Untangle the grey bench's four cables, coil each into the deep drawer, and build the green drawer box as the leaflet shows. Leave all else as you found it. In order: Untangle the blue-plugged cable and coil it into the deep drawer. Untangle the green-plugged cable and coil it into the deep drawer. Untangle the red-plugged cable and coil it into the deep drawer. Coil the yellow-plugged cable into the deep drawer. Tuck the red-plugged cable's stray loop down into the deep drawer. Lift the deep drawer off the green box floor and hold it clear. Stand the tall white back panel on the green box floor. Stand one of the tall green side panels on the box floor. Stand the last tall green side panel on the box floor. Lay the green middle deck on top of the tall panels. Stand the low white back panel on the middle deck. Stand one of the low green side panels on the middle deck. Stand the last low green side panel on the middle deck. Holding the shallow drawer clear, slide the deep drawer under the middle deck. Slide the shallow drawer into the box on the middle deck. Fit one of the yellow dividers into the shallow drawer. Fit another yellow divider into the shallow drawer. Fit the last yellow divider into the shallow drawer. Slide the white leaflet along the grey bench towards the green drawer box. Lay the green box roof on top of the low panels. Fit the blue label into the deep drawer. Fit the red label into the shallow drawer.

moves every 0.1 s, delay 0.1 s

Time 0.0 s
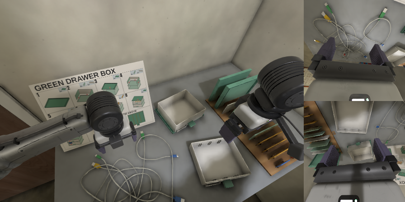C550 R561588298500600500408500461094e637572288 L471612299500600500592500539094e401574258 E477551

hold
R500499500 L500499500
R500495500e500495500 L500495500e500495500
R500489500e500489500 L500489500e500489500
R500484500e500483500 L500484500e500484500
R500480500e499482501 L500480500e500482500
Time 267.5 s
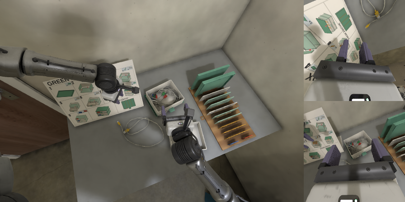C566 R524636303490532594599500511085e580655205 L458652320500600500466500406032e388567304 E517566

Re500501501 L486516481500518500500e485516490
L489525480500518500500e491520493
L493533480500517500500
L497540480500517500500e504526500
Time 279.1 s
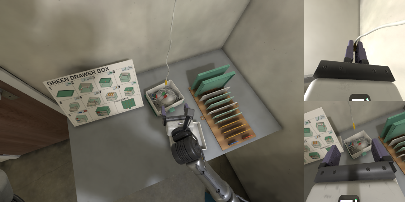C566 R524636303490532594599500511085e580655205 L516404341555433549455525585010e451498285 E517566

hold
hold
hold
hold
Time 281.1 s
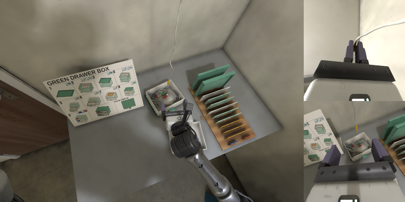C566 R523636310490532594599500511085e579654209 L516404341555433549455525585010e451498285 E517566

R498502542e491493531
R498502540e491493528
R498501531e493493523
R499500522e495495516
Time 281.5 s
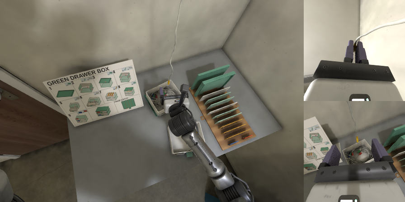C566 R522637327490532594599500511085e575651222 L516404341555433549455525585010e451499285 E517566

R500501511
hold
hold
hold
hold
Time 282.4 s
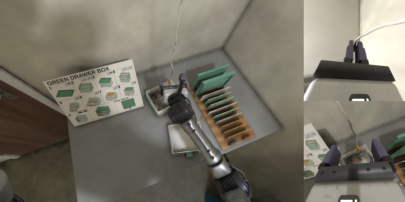C566 R522637339490532594599500511085e573648231 L516404341555433549455525586010e451498285 E517566

R497500532e489490522
R497500523e490493515
R499500511
R500500503
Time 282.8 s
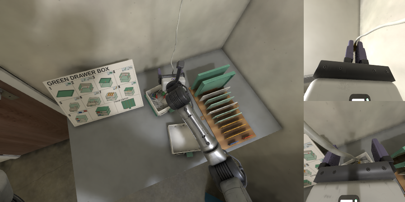C566 R521637351490532594599500511080e569643241 L516404341555433549455525586010e451498285 E517566

R500500500500500500460
R500500500500499500460
R500499500500499500460
R500500500500500500460
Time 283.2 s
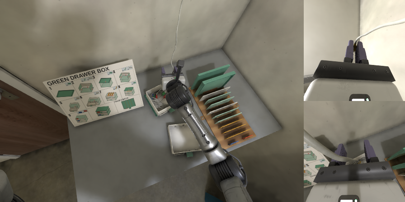C566 R521637351489532594599500512045e569643241 L516404341555433549455525585010e451498285 E517566

R499500500500500500460
R500500500500500500466
hold
hold
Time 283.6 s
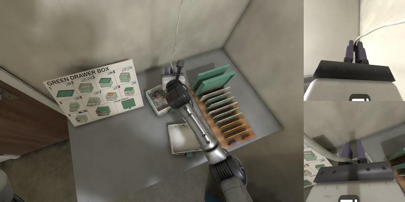C566 R521637351489532594599500512012e569643241 L516404341555433549455525585010e451498285 E517566

hold
hold
hold
hold
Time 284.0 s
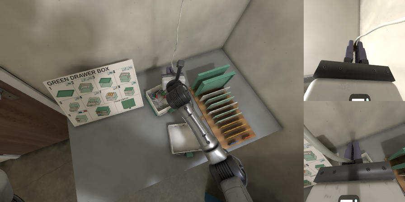C566 R521637351489532594599500511003e569643241 L516404341555433549455525585010e451498285 E517566

hold
R500500500500500500509
hold
hold
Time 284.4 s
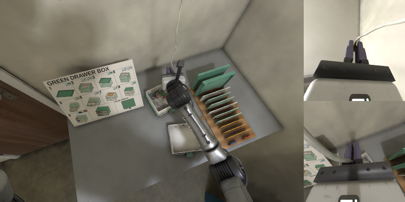C566 R521637351489532594599500511003e569643241 L516404341555433549455525585010e451498285 E517566

hold
hold
hold
R495507503 L497502504499500501500
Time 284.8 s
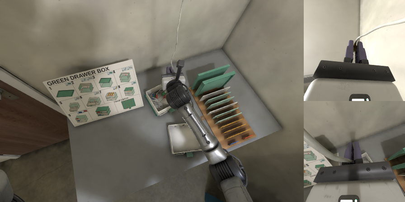C566 R521637351489532594599500511004e569643241 L516404341555433549455525585010e451498285 E517566

R490513506 L493503508498500502500
R487517506 L489505509498499503500
R487518505 L489507507498500503500e483499502
R487520503 L489508506497500503500e481501504
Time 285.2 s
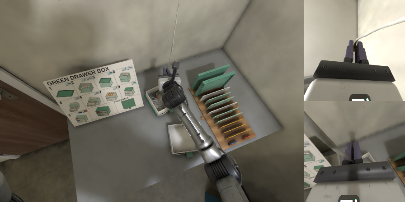C566 R517643354489532594599500512004e565643242 L513406344557436551453526585010e448498285 E517566

R487520502 L489507503497500502500e482502505
R489519500 L490505502498500502500
R491517498 L493502501499500502500
R496512498 L497499499
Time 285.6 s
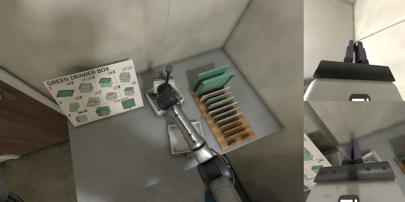C566 R511650354489532594599500512004e559645242 L509409346560441554452528583010e440499287 E517566

hold
hold
L500496499
hold
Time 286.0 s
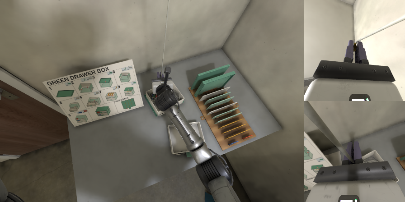C566 R510651354489532594599500512004e557645241 L508410346561442554452528583010e439499287 E517566

R501506500500501500521
hold
R501506499500500500500
hold
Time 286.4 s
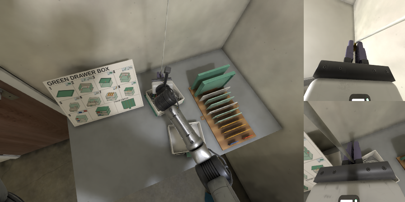C566 R510651354489532594599500511004e557645241 L508410345561442554452528583010e439499287 E517566

hold
hold
hold
hold
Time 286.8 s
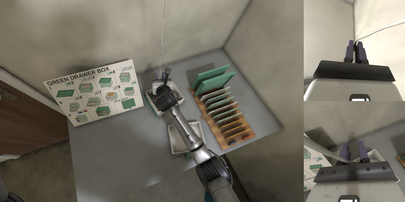C566 R510652354489532594599500511025e557645241 L508409345560441554452528584010e440498286 E517566

R500493499500500500520 L500501501
R500479498 L500502501
R501466497e506496505 L500503501
R501457496
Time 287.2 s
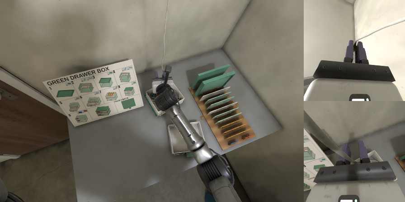C566 R510646353489532594599500511025e558645241 L508409346560441554452528583010e439498287 E517566

R500456495
R501463496
R501475497
R500489499
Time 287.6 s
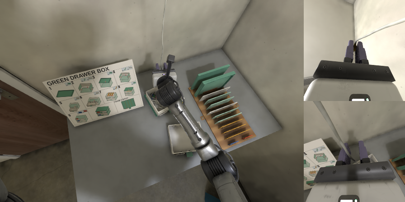C566 R511629351489532594599500511027e561641245 L508409346560441554452528583010e439499287 E517566

R500497500
hold
R500500500500500500460
R500500500500500500460
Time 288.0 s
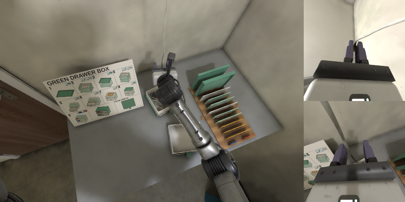C566 R511628351489532594599500511045e562641246 L508410346560441554452528583010e439499287 E517566

R500500500500500500460
hold
R500500500500500500461
hold
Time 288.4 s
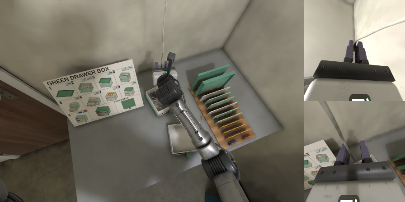C566 R511628351489532594599500511026e562641246 L508410346560441554452528583010e439499287 E517566

hold
hold
hold
hold
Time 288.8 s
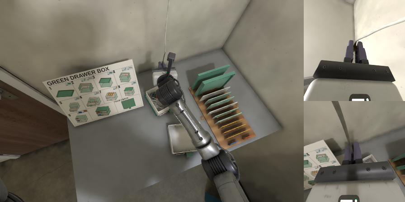C566 R511628351489532594599500511003e562641246 L508410346560441554452528583010e439499287 E517566

hold
hold
R499505499502500501500 L500505499497500503500
R498517496505500503500 L499516497492500508500
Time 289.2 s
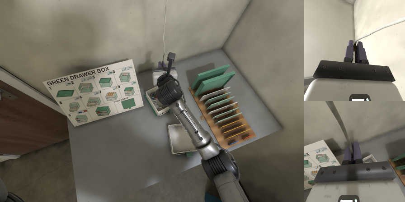C566 R511628351489532594599500511003e562641246 L508410346560441554452528583010e439499287 E517566

R497528492508500504500e490519475 L499528494489500512500
R496535490510500505500e484523468 L498537493488500514500
R496538491511500506500e478523466 L498540492488500514500
R496539491511500506500 L498541492488500514500e472503498
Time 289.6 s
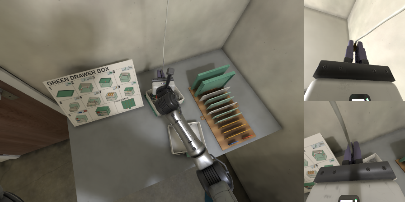C566 R509640348487519597599506512003e558648237 L507423343569462562447532578010e429500287 E517566

R496539488509500505500 L499540490487501515500
R497539485506500503500 L500539488487501515500
R500536484501500500500 L503535486488500514500
R503530483495500497500 L505528485488500514500
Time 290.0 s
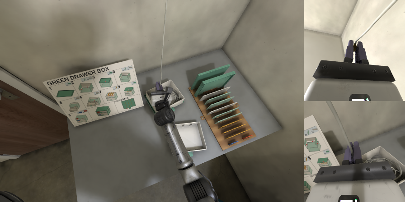C566 R508657342486507599599510513003e545656222 L507440339574490566440534572010e418501287 E517566

R505528482490501495500 L506526484487500514500
R506533480487501493500 L507530483487500514500e500493493
R504534481487500493500 L507531484488500514500
R503527485489499494500 L505525488488500514500
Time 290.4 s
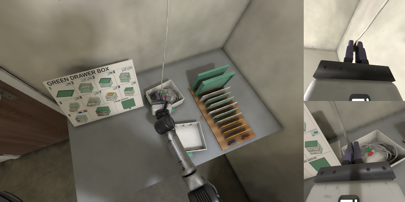C566 R510671334488523597599504511003e550658216 L510453331573518566433534566010e417499285 E517566

R502517492493500496522 L504517493490500511500
R501508497 L502507497495500506500
R499503499499500500500
hold
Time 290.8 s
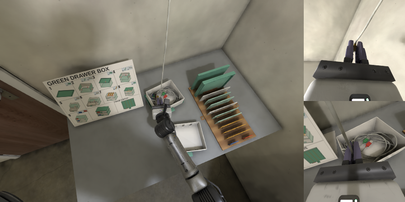C566 R510678331489531594599500511003e554658215 L511459329570535563428532562010e420498284 E517566

hold
hold
hold
hold
hold
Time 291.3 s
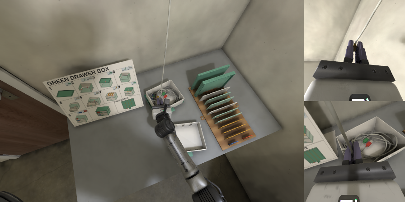C566 R511678331489532594599500511007e554658215 L511459329570534563428532562010e420498284 E517566

hold
hold
hold
R500499493500500500540
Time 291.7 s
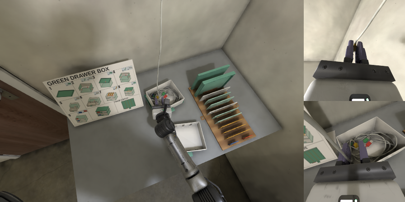C566 R511678331489532594599500511025e554658215 L511459329570534563428532562010e420498284 E517566

R499497480500500500540
R499495466500500500540e505507470
R499492458500500500540e506508462
R499483462500500500540e509505468
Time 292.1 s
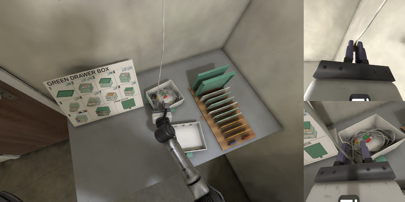C566 R510676323489532594599500511036e556659208 L511459329570534563428532562010e420498284 E517566

R499467477500500500539
R499455492
R500451500
R499452507500500500477
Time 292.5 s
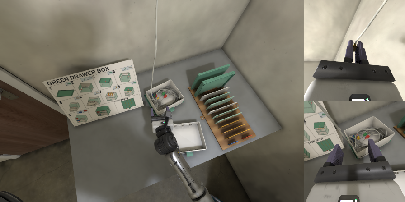C566 R510663311489532594599500511072e561660201 L511459329570534563428532562010e420497284 E517566

R498458518e498494530
R497466527
R496478528
R497488522
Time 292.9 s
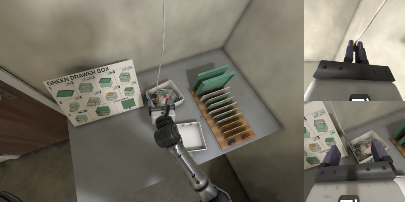C566 R509645318489532594599500511079e561657213 L511459329570534563428532562010e420497284 E517566

hold
R500499502
R501500499500500500460
R500500500501500500460
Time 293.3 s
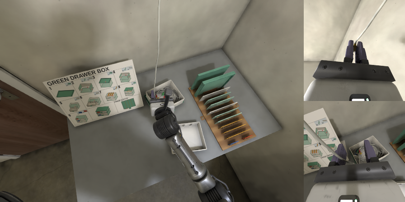C566 R509642324489532594599500511049e560656219 L511459329570534563428532562010e420497284 E517566

R500500500501500500460
hold
hold
hold
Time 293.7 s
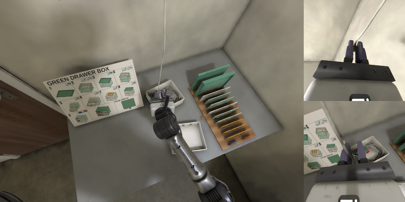C566 R509642324489531594599500511014e560656219 L511459329570534563428532562010e420497284 E517566

hold
hold
hold
hold
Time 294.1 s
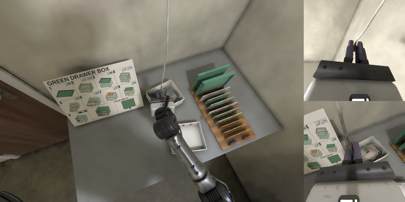C566 R509642324489531594599500511003e560656219 L511459329570534563428532562010e420497284 E517566

R503511508 L503511506496499503500
R506522514 L506522510492499505500
R506527510 L505528506491499506500
R504529504e498503492 L503529501491499507500e501502502
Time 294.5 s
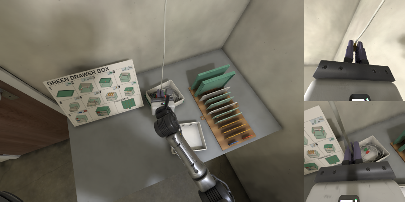C566 R510647327490531594599500511003e561656220 L513464331568541561427532560010e422498285 E517566

R513527507e503501495 L512527505491498507500
R525521516e513497503 L524521511491498507500
R533516522e519493510 L532517517492499507500
R533514523e519492512 L532515519492499507500
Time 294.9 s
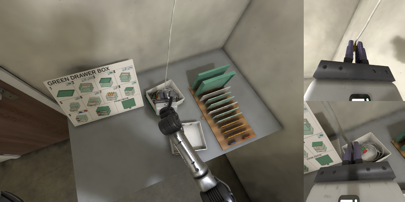C566 R516658331489531594599500511003e563656218 L518475334561555556422532553010e428499287 E517566

R529516519e515493510 L528516517492498507500
R525519517e510495508 L524519513492498507500
R523524514e505496506 L522525510492498506500
R521528513e502497505 L521528509492498506500
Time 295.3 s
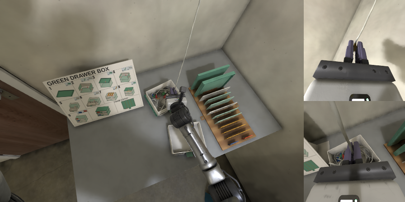C566 R529665340489531594599500511003e569653223 L531483341554568549418530548010e448500287 E517566

R518527509e499499504 L517527506491499507500
R513522506499500500522e497500502 L512522502492499507500
R506513503e498500501 L506513501495499504500
R502504501500500500500
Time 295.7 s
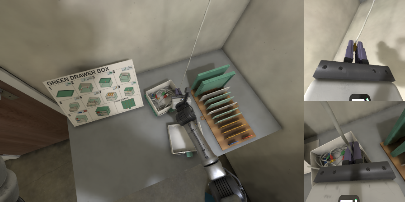C566 R537676344489532594599500511003e569652225 L538494343546579541414528543010e461504288 E517566

hold
hold
hold
R499500500
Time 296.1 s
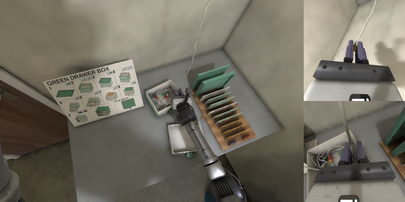C566 R537677345489532594599500511020e569652225 L539495344545580540413527542010e463505287 E517566

hold
R500500498500500500540
R503496486500500500540
R506490474500500500540
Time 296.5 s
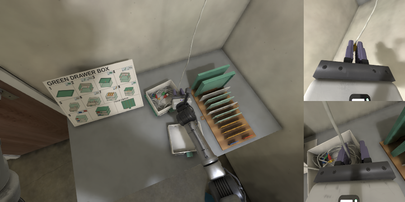C566 R537677344489532594599500511034e569652224 L539495344545580540413527542010e463505287 E517566

R507476474500500500540
R504461485500500500533
R501452498
R500452506500500500480e515489514 L500500500
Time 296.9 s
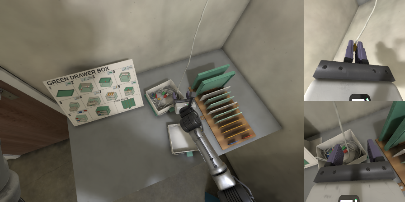C566 R539667335489532594599500511070e579652217 L539495344545580540413527542010e463505288 E517566

R499462513
R497475517
R498487512
hold
